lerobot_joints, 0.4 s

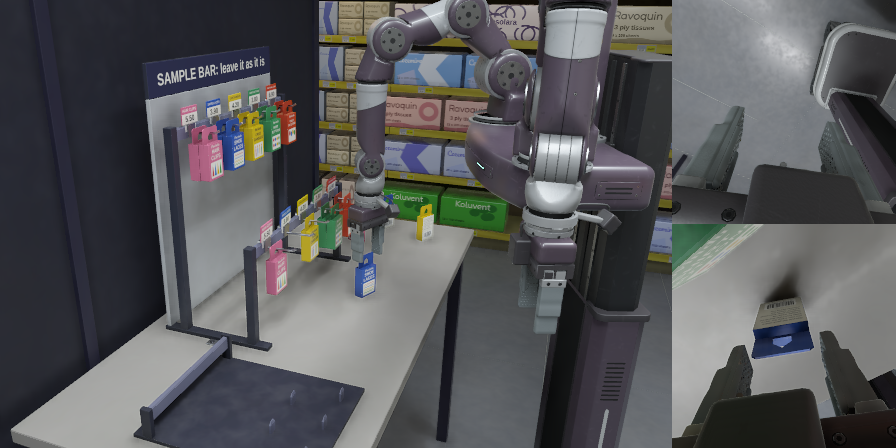R joints -5 40 57 84 -1 0 49, 348 -163 911, 0 0 -100, -69 -72 0, 59. L joints 72 5 51 115 -1 10 -71, 135 420 1070, 0 0 -100, 0 -100 0, 66. Torso joints 912. Base. Camera 416 1184 1480, 1 -94 -35, -100 -1 1
{"right_j1.pos": -5.0, "right_j2.pos": 39.7, "right_j3.pos": 56.8, "right_j4.pos": 83.6, "right_j5.pos": -0.7, "right_j6.pos": 0.2, "right_j7.pos": 49.5, "right_grip.pos": 63, "left_j1.pos": 71.9, "left_j2.pos": 4.7, "left_j3.pos": 50.8, "left_j4.pos": 115.1, "left_j5.pos": -0.7, "left_j6.pos": 9.6, "left_j7.pos": -71.2, "left_grip.pos": 70, "t1.pos": 911.8, "forward.pos": 0.0, "left.pos": 0.0, "turn_left.pos": 0.0}

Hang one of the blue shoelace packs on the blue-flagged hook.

{"right_j1.pos": -5.3, "right_j2.pos": 46.4, "right_j3.pos": 56.7, "right_j4.pos": 78.5, "right_j5.pos": 0.8, "right_j6.pos": -1.5, "right_j7.pos": 48.2, "right_grip.pos": 57, "left_j1.pos": 71.9, "left_j2.pos": 4.7, "left_j3.pos": 50.8, "left_j4.pos": 115.0, "left_j5.pos": -0.7, "left_j6.pos": 9.6, "left_j7.pos": -71.2, "left_grip.pos": 70, "t1.pos": 911.9, "forward.pos": 0.0, "left.pos": 0.1, "turn_left.pos": 0.0}
